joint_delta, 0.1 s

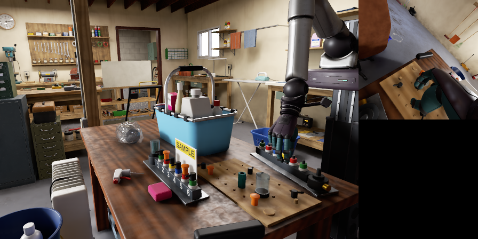R joints -6 59 8 109 -5 -22 -5, 515 144 128, -6 3 -100, 94 33 -4, 30, tips 15 24 125, 24 69 125, 6 70 126, -10 40 66, -22 39 60. Torso joints 845. Base. Camera 1165 652 435, -44 -87 -22, -89 45 -3

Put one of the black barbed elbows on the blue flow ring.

R491519528452396522474499t500500500i500500500m500500500r500500500l500500500 B500500500
